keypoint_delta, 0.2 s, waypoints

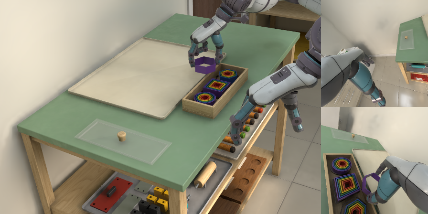R 118 741 1436, -2 100 1, -99 -2 -15, 47, tips 22 12 154, 22 103 155, 9 56 79. L 203 586 786, 0 100 0, 99 0 13, 119, tips 22 14 152, 30 -130 154, 6 -130 154. Base. Camera 843, -3 54 84, 100 6 0

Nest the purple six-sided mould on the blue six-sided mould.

R551508503489498496519501502t501510500i501492500m500500500 L500500500500500500500500500 B500500500
